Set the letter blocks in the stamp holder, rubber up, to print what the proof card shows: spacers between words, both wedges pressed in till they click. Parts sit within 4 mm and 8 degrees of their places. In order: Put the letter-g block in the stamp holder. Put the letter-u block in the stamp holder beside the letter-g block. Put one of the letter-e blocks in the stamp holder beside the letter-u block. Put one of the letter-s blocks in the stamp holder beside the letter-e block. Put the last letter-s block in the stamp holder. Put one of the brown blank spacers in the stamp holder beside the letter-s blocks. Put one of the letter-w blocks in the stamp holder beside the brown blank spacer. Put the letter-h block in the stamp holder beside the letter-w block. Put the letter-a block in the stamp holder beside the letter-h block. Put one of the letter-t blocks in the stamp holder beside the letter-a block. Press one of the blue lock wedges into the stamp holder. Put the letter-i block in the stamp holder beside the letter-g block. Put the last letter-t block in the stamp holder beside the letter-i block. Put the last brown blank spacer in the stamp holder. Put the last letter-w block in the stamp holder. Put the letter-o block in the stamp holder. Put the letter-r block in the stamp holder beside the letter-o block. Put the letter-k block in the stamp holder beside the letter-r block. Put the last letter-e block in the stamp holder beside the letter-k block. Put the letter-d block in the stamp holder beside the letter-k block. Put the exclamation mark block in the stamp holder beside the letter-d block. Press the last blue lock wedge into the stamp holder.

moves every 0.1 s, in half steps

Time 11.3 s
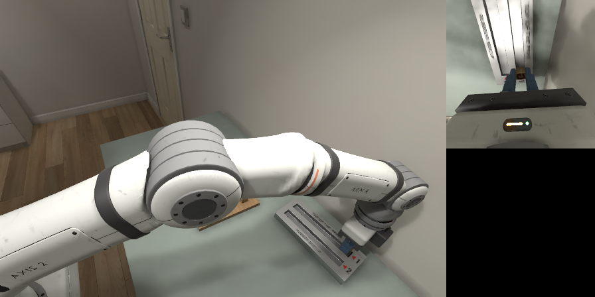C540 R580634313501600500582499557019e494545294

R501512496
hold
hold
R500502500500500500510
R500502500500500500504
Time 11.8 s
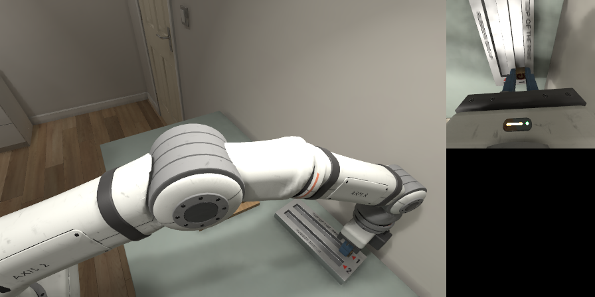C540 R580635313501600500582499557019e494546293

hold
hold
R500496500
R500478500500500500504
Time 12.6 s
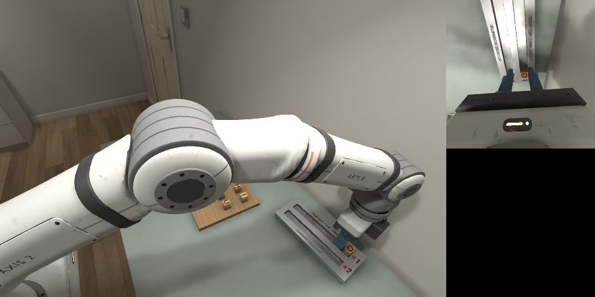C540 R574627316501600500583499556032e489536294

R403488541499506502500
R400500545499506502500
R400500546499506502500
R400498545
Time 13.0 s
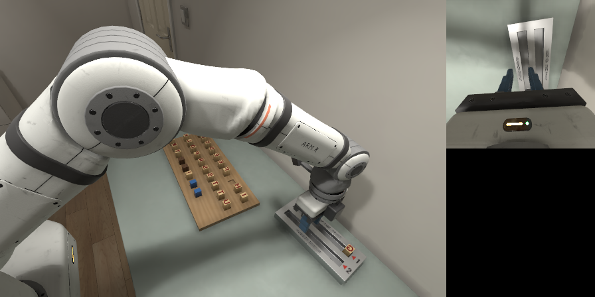C540 R555625325501600499585499552032e478521299

R400498545502504501500
R400500545502506501500
R400498545499506502500
R400498545499506502500
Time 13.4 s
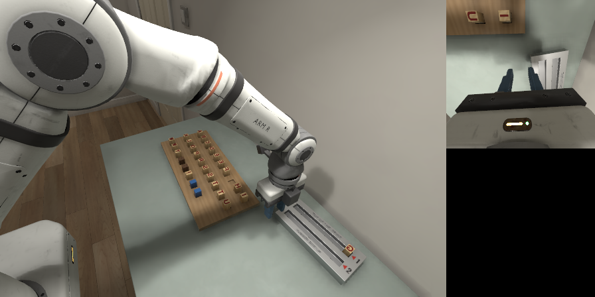C540 R534625334501600500587499549032e466511302

R400500545
R401502543499504502500
R405504542499506502500
R422510537
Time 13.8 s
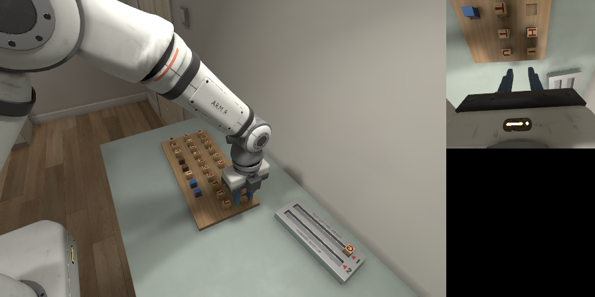C540 R515626344501600499589500546032e456505306

R439518527502504501500
R464522516
R483522507499502502500
R495512503
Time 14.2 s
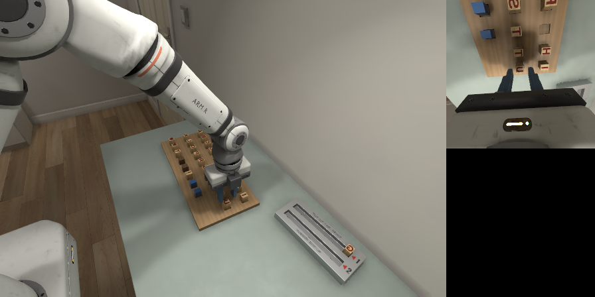C540 R506630348500600499590500544032e453505309

hold
hold
hold
R500500500
R500508500
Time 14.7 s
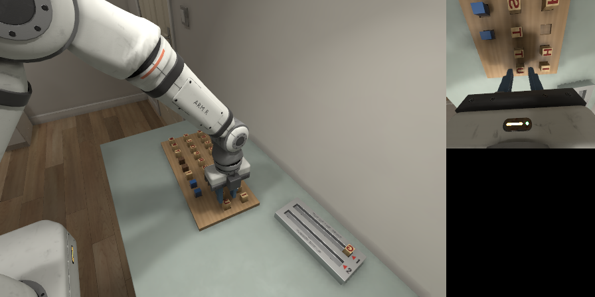C540 R506630348500600499590501544032e454505310

R498520499
R497528501501500498496
R497528501
R498520499
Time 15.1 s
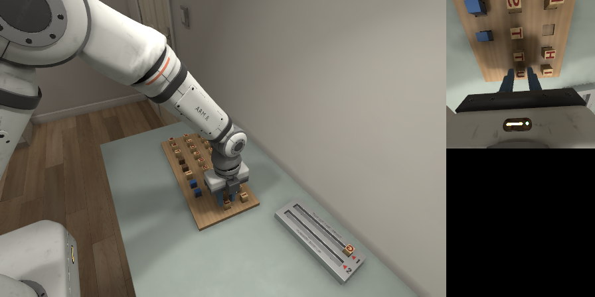C540 R506635348501600499590500544028e455507311

R501510498
hold
R500500500
R500500500500500500484
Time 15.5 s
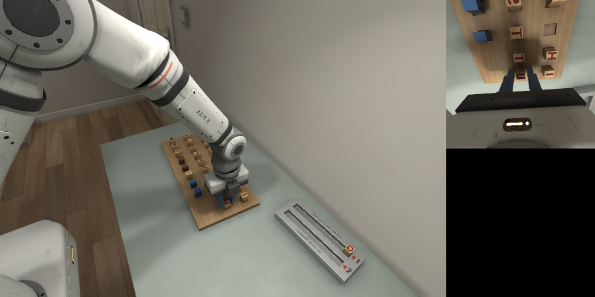C540 R506636348501600499590500544028e456508312

hold
hold
hold
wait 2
R498490499500500500490
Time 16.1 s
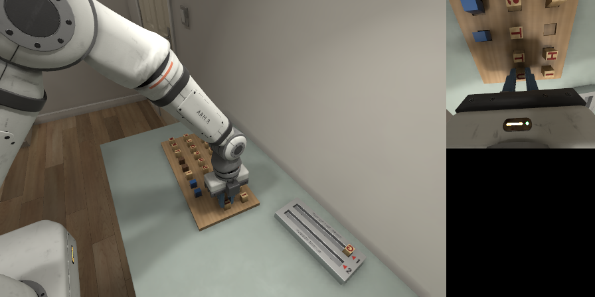C540 R506636348501600499590500544019e456508312

R500476500
R505452497
R514430494500498500500
R539430483500496500500
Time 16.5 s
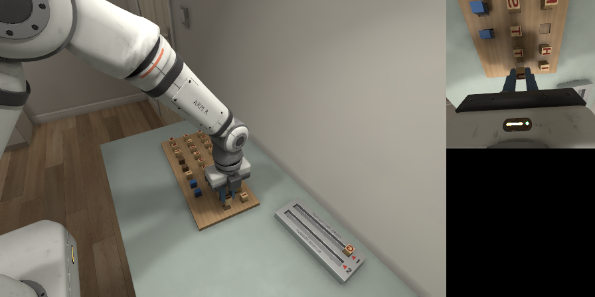C540 R507628347501600499589500545019e453504308

R570452471500494500500
R594478460499494502500
R603492457
R605498457500496500500
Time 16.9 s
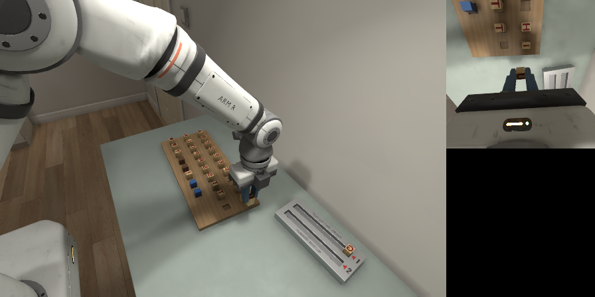C540 R524621340500600499588501548019e459506304

R603500457501494498500
R603500457501494498500
R603500457501494498500
R603500457499494497500
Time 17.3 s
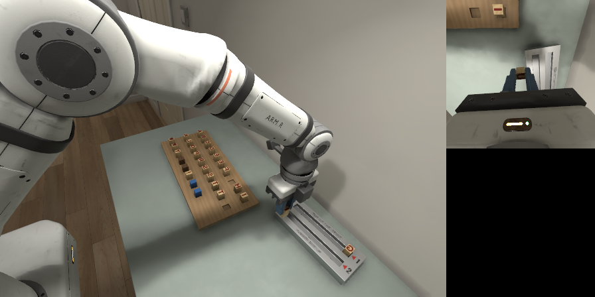C540 R545621331500600500586500552019e471515300

R603500457
R603500457501496498500
R603502457501494498500
R592508461500494500500
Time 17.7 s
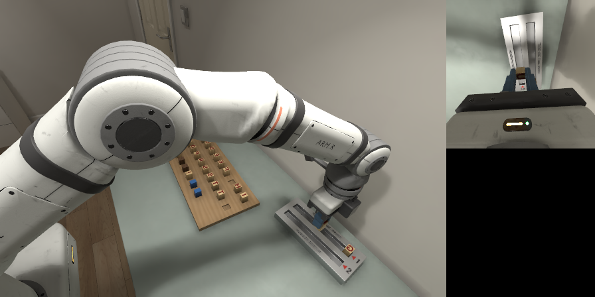C540 R566621322500600500584500555019e483528297

R577516469500494500500
R553520479
R529522486
R510516495
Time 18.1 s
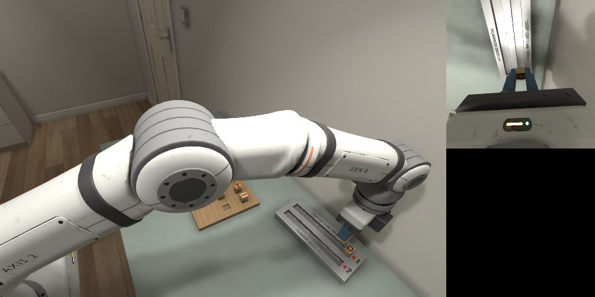C540 R577624317500600500582500557019e491540295

R502508501
hold
hold
hold
R500512500
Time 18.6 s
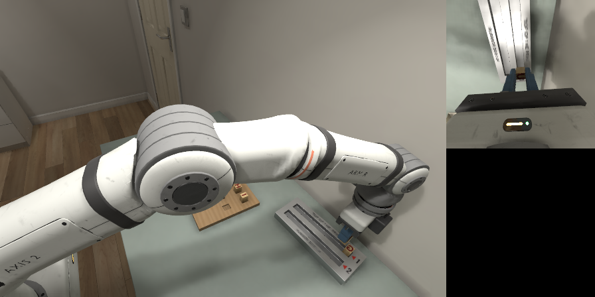C540 R578626317501600500582500557019e491541295

R500526500
R498532499
R498526499
R501522498501500498500
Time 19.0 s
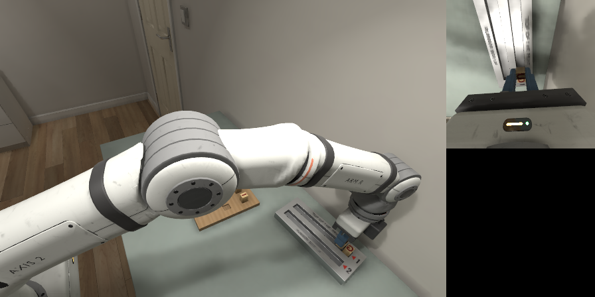C540 R578632317500600500582500557019e492543295

R503520499
R501518496
R501512496
hold
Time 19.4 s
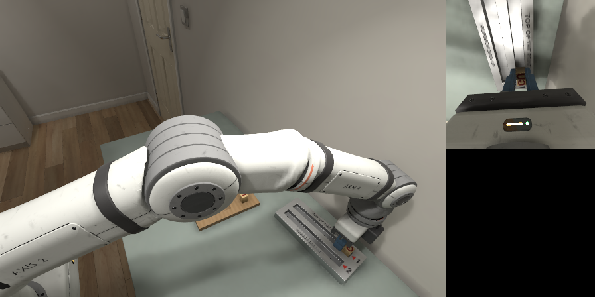C540 R578635316501600500582499557019e493544295

hold
hold
R500500500500500500510
R500500500500500500504
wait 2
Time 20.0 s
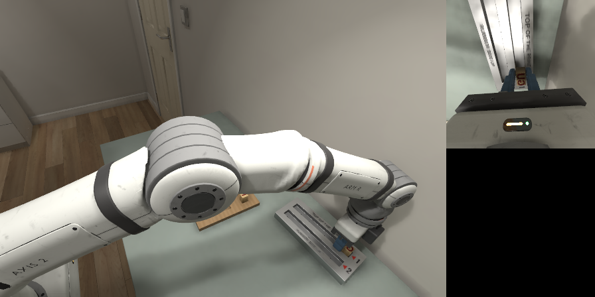C540 R578635316501600500582499557023e493545295

R500490500500500500504
R498470499
R485454514
R459448538500502500500
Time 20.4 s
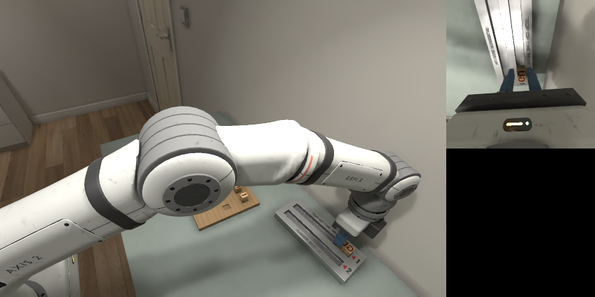C540 R576629318501600500582499557027e491541295

R437460560500504500505
R426478571500504500500
R421496574499504502500
R420500576499504502500
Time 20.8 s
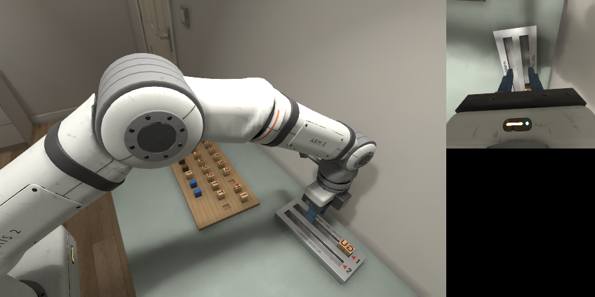C540 R561625333501600500584499554032e483530301

R418500575500504500500
R418498575500504500500
R418498575499504502500
R420500576499504502500
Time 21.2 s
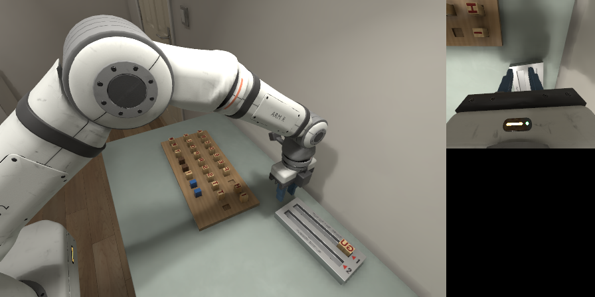C540 R545625348501600499586500552032e474522309

R420500576500504500500
R420498576500504500500
R418498577502504501500
R419500578501504503500
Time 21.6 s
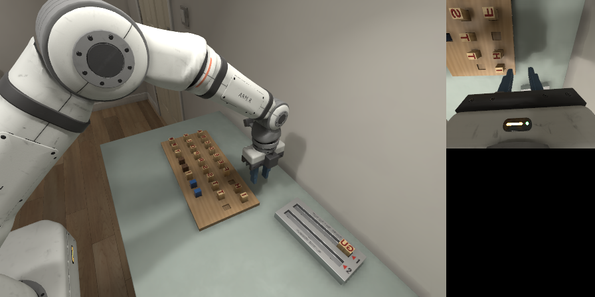C540 R529625364501600500587499549032e466518316

R420500576499504502500
R418500575499504502500
R418500575500504500500
R421500574502504501500
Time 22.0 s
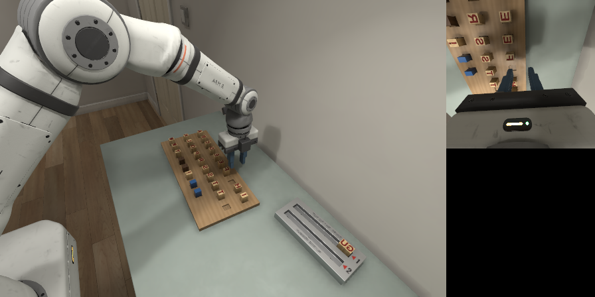C540 R513625380501600499588500547032e457517324

R429506566502504501500
R441516555500504500500
R459522538500504500500
R479524521
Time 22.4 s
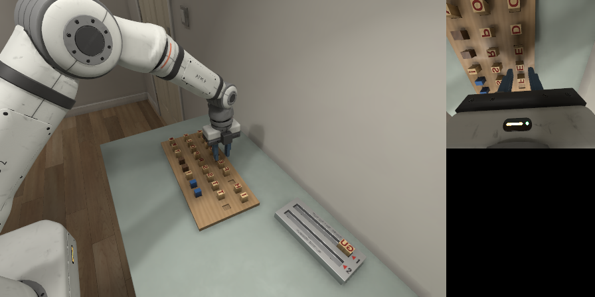C540 R502629390501600499590500544032e452518331

R494516506
hold
hold
R500500500
hold
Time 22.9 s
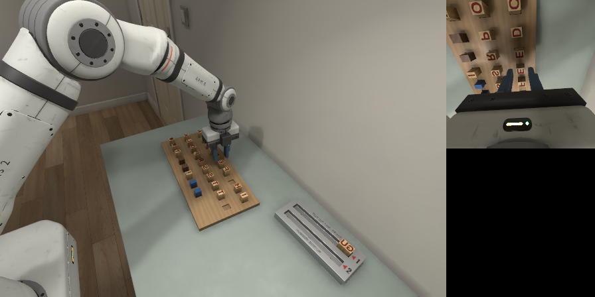C540 R502630390501600499590500544032e452519332

R500508500
R498520499
R499528497499500502496
R500528500
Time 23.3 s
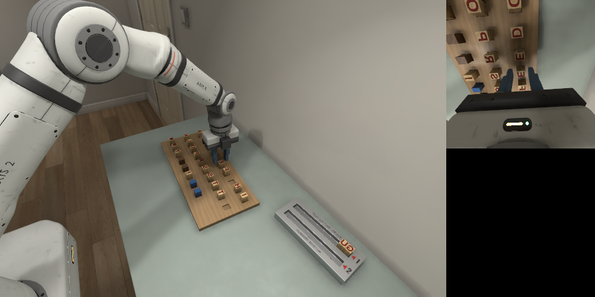C540 R502634390500600499590501544032e453521333

R500520500
R500510500
hold
hold
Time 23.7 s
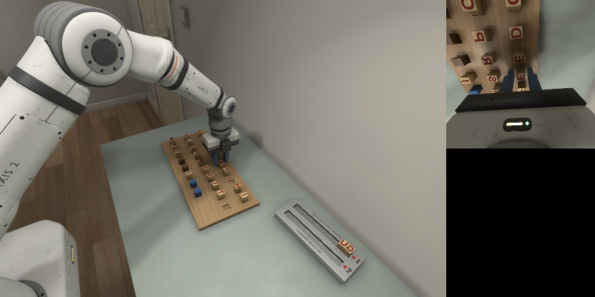C540 R502636390500600499590501544028e454522333

R500498500500500500484
hold
hold
hold
R500492500
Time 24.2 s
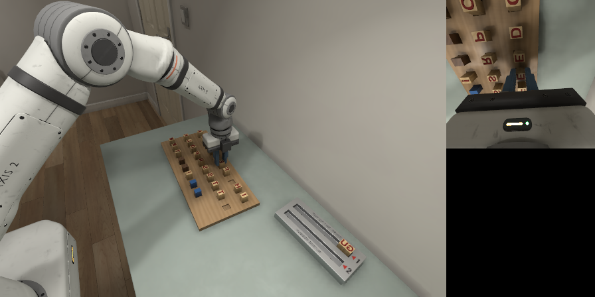C540 R502636390500600499590501544019e454522333

R500478500500500500490
R504454495
R512428487501498498500
R530428470501496498500
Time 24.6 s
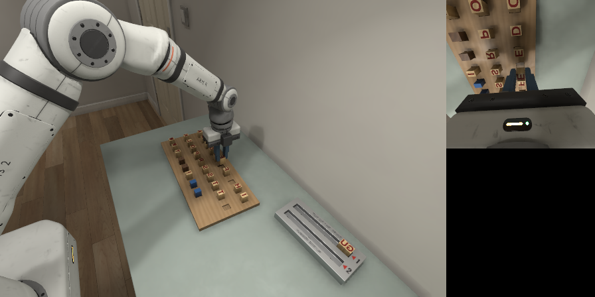C540 R503628389500600499590500544019e452518330

R556450448500496500500
R574478431499496502500
R584492425500496500500
R582498423500496500500
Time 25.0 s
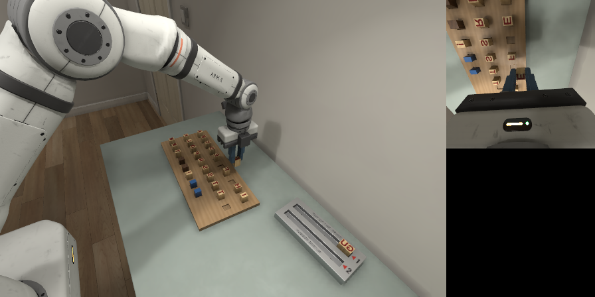C540 R516621377500600500588500547019e457515322

R582500423500496500500
R582500423500496500500
R582500423499496497500
R582498423499496497500
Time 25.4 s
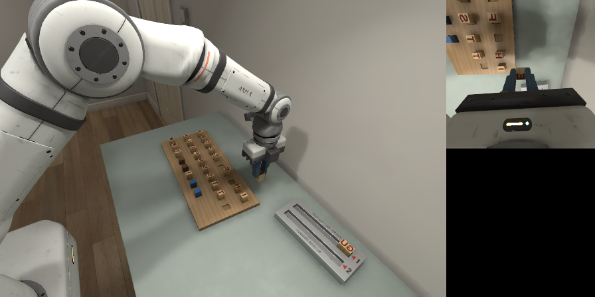C540 R533621361500600500587500550019e466517315

R582500423500496500500
R582500423500496500500
R582500423501496498500
R582500423499496497500
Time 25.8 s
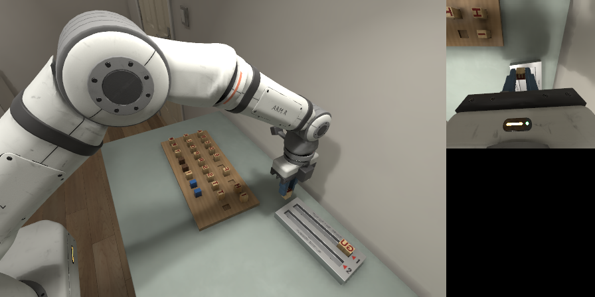C540 R549621345500600500585500552019e474522308

R582498423499496497500
R582500425500494500500
R582502425
R574508431500496500500
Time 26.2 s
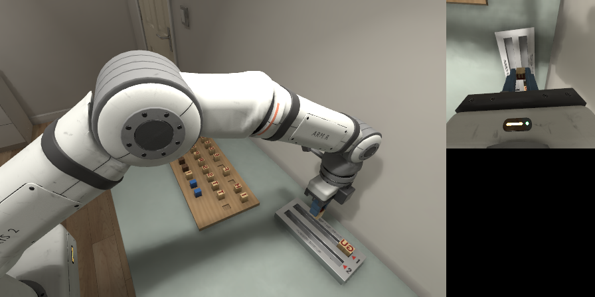C540 R564621331500600500584500555019e484530300

R559514443499496497500
R541520462499496497500
R523522480
R509518492
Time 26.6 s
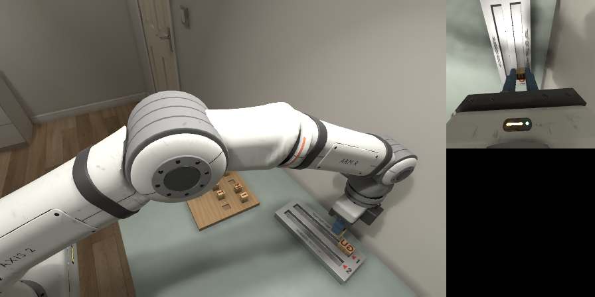C540 R575625321501600500582500557019e489538297

hold
hold
hold
R500500500
R500506500
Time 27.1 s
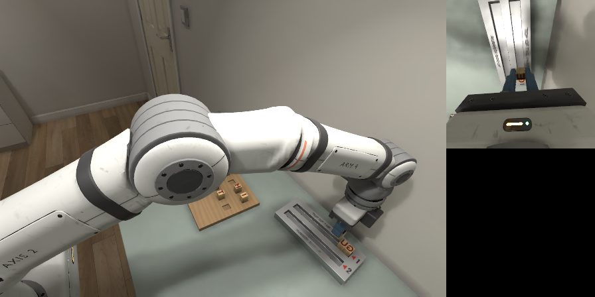C540 R575626320501600500582499557019e490539297

R498520499
R498528499
R500528500
R500524500
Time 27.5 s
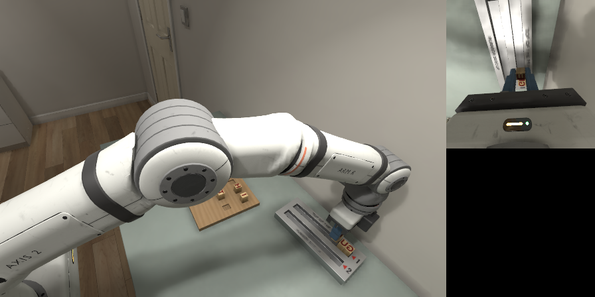C540 R575631320501600500582500557019e491541297

R501524498
R501520498
R501514496
R501508496
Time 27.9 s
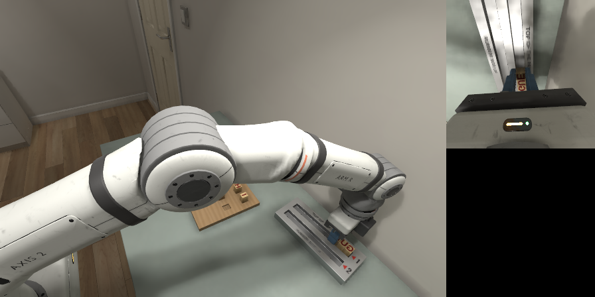C540 R576635320501600500582499557019e491543297

hold
hold
hold
R500500500500500500510
R500500500500500500504
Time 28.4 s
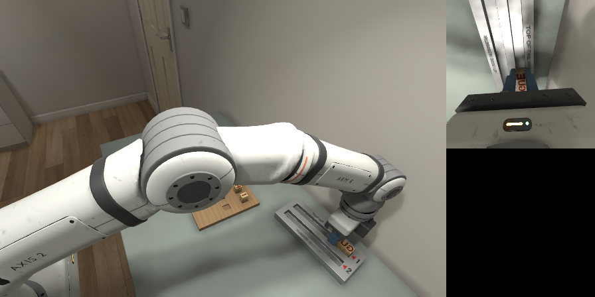C540 R576635320501600500582499557020e492543297

hold
R500500500
R500488500
R497468501500500500504
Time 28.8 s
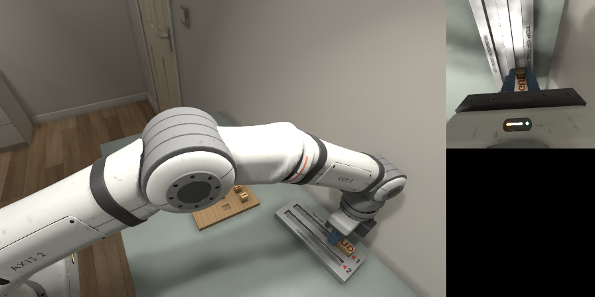C540 R576634320501600500582499557023e492543297

R479452512
R450450533500502500500
R424462550500504500509
R408480560500506500500
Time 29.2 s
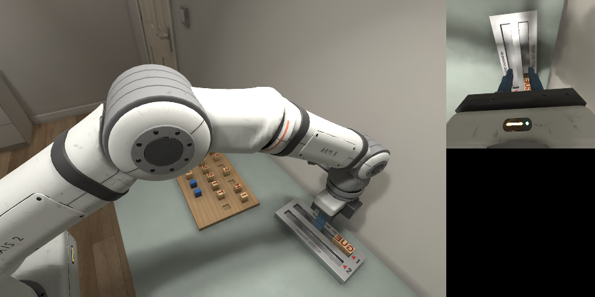C540 R565625327501600500583499555032e485532299

R404496560
R403500562499504502500
R403500562499506502500
R403498562
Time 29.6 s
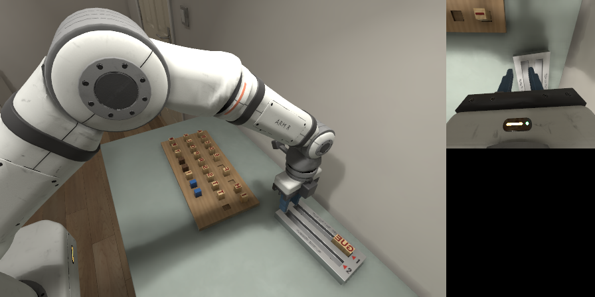C540 R545626340501600499585500552032e474520305

R403498562502504501500
R403498562502504501500
R403500562499506502500
R403500562499506502500
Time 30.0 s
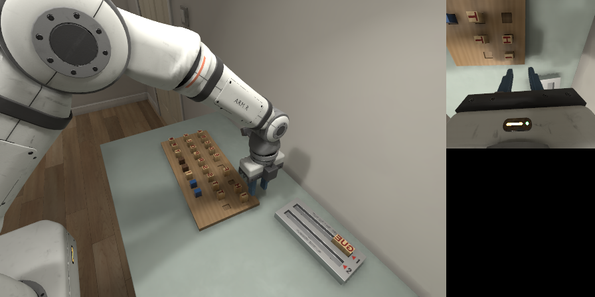C540 R526625353501600499587500549032e464513311

R403500562
R404498560502504501500
R404500560
R404500560499504502500
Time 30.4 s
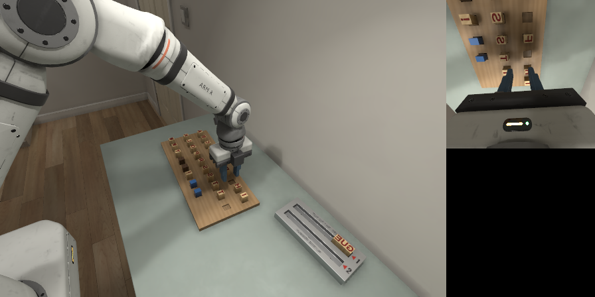C540 R506625365501600500588499547032e454509316

R413506557499506502500
R427514547
R450522533502504501500
R474524517
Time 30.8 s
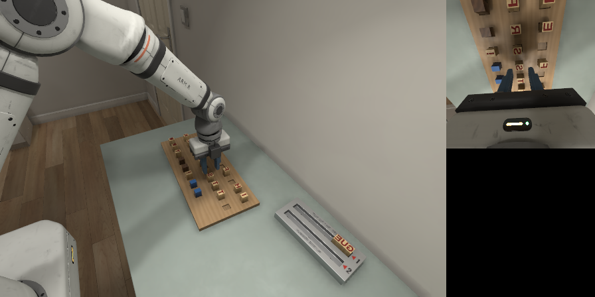C540 R493629374501600500590500544032e447508322

R489518507
hold
hold
hold
hold
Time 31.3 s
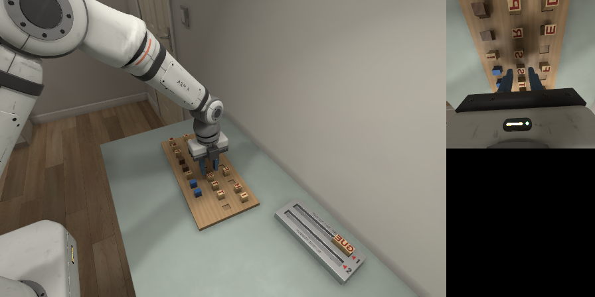C540 R493630375500600500590500544032e447509323

R500514500
R500526500499500502496
R501532498
R501524498500500500500
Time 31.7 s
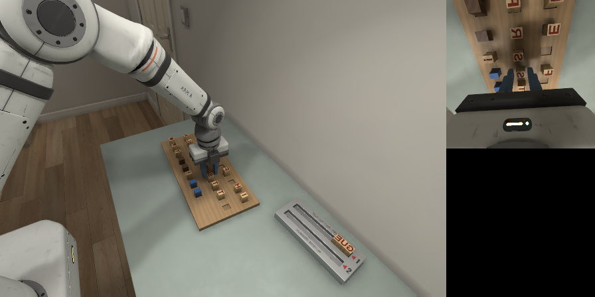C540 R493635375499600500590501544028e449511325

R498514499
hold
R500500500
R501500498500500500484
